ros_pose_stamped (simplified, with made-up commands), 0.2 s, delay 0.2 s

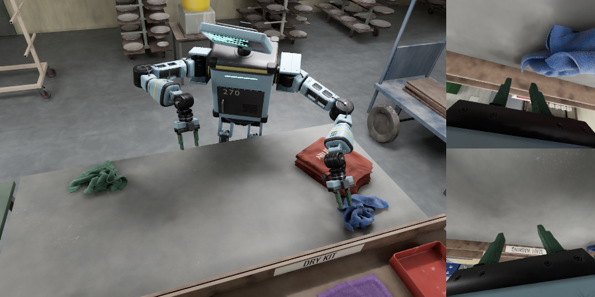R 533 -185 1061, 39 18 -90, -68 72 -15, 68. L 632 558 915, 62 35 -70, -50 87 0, 38. Base. Camera 1585 131 2004, -74 -11 -66, -17 99 3
right_pose: {position: {x: 0.5335, y: -0.1846, z: 1.0610}, orientation: {x: -0.373, y: 0.901, z: 0.010, w: 0.221}}
right_gripper: {position: 0.0676}
left_pose: {position: {x: 0.6321, y: 0.5582, z: 0.9149}, orientation: {x: -0.236, y: 0.892, z: 0.099, w: 0.371}}
left_gripper: {position: 0.0381}
base: {forward: 0.0000, left: 0.0000, turn_left: 0.000}

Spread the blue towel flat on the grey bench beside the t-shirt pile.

right_pose: {position: {x: 0.5335, y: -0.1846, z: 1.0611}, orientation: {x: -0.373, y: 0.901, z: 0.010, w: 0.221}}
left_pose: {position: {x: 0.6456, y: 0.5640, z: 0.9015}, orientation: {x: -0.255, y: 0.887, z: 0.106, w: 0.369}}
left_gripper: {position: 0.0304}
base: {forward: -0.0001, left: 0.0002, turn_left: 0.000}
